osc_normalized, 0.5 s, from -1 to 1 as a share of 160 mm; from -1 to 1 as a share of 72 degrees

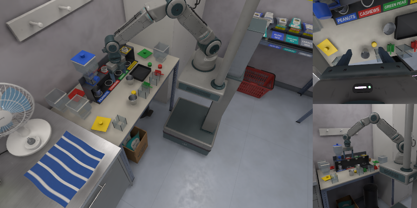R 487 394 192, 1 0 -100, -18 -98 0, 82. Base. Camera -49 995 940, 25 -54 -80, -90 -43 0

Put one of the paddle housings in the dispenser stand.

[-0.379, 0.720, -0.300, -0.007, 0.005, 0.079, -0.49, 0.000, 0.000, 0.000]
